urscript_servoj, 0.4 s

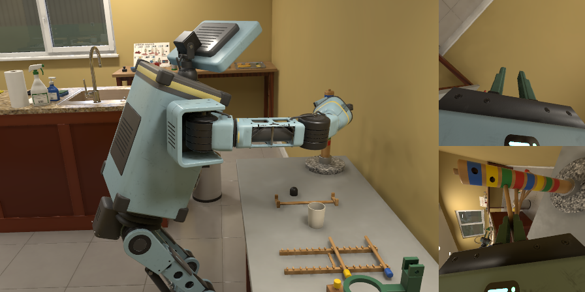R joints 111 21 -87 66 -44 34 14, 681 29 276, 29 88 -37, 23 -44 -87, 9. L joints -3 57 69 79 96 -64 66, 364 782 265, 92 5 -38, 33 38 86, 27. Torso joints 426. Base. Camera -313 -1271 732, 36 87 -34, 92 -39 -3
servoj([1.9300, 0.3748, -1.5269, 1.1445, -0.7731, 0.5983, 0.2472]) # right
rq_move(235) # right
servoj([-0.0501, 0.9868, 1.2034, 1.3738, 1.6815, -1.1132, 1.1594]) # left
rq_move(193) # left
set_torso([0.426])
set_base([0.000, 0.000, 0.0000])

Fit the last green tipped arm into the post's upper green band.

servoj([1.9214, 0.3202, -1.5066, 1.0514, -0.7643, 0.6327, 0.2141]) # right
rq_move(255) # right
set_base([0.000, 0.000, -0.0001])
